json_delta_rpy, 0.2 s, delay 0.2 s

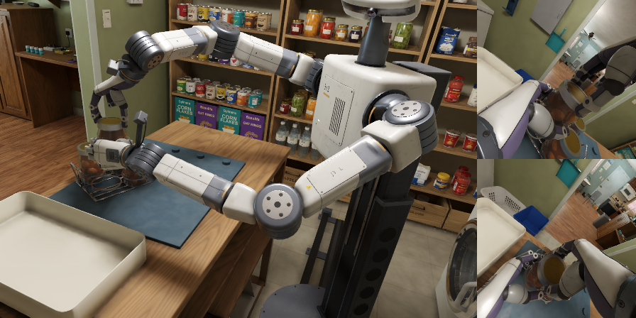R 721 -120 272, 0 0 -100, 85 -53 0, 65, tips 13 7 124, 23 87 126, 7 87 125, -10 43 56, -22 42 51. L 720 -119 207, -2 -97 -26, -100 2 0, 70, tips 14 -6 125, 21 -90 126, 4 -91 126, -13 -91 122, -28 -90 109. Base. Camera 612 801 623, -24 -86 -45, -97 23 8

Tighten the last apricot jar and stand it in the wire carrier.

{"right": {"grip": 0.51}, "left": {"grip": 0.84, "thumb": {"thumb_x": 0.2, "thumb_y": 5.3, "thumb_z": -0.2}, "index": {"index_x": 0.1, "index_y": -5.9, "index_z": 0.0}, "middle": {"middle_x": 0.0, "middle_y": -5.4, "middle_z": 0.0}, "ring": {"ring_x": -0.1, "ring_y": -5.5, "ring_z": 0.0}, "little": {"little_x": 0.1, "little_y": -5.1, "little_z": -1.6}}}
